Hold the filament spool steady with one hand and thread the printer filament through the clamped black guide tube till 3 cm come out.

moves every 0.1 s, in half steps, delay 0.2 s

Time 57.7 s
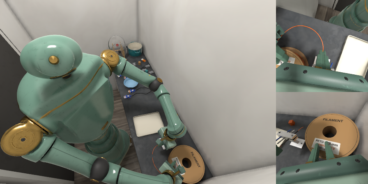C552 R554710281552568551570500428020e454664268 L530705306470595488465501594013e524650381

L500500498500500500515
L500496500502500498504
L500480500505500486500
L502462502510500471500
R498492500 L500454502513502465500
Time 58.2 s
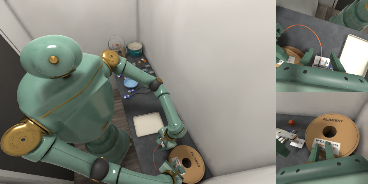C552 R554710281552568551570500428020e454664268 L530705306472595489465500594057e524650381

R498478500 L500456504513502465503
R500466502 L496458506513502465500
R498464504 L492460507513502465500
R498466506 L492462507511502465500
R498470504 L491464509511502465504
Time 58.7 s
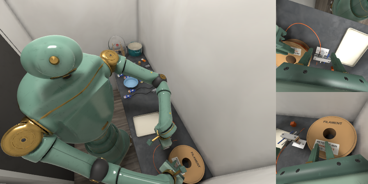C552 R554706281552568551570500428020e454665267 L530693308504600500466501594060e528641380

R496470506 L489468511513500465500
R495472508 L487470511513500465500
R497474508 L483472513513502465500
R497476508 L483474513513502467500e497460458
R498484506 L489484509509500481500e496476470
